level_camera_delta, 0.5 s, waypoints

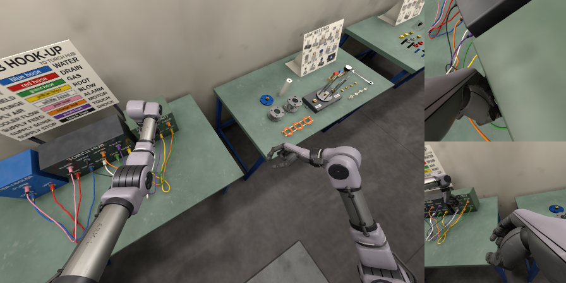R 242 595 199, -63 72 -29, -27 15 95, 23, tips 15 28 125, 22 66 125, 5 66 125, -11 40 66, -27 38 59. L -306 742 422, 42 84 33, 65 -54 54, 7, tips 15 -34 125, 21 -57 126, 5 -57 125, -12 -43 56, -28 -40 51. Base. Head 0 64. Camera 874, 0 90 44, 100 0 0

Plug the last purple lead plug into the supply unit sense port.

R500500501500500500501t500500500i500500500m500501500r500500500l500500500 L496497507500500501493t505465483i498520492m500516492r500501501l500500500 B500500500 E500500
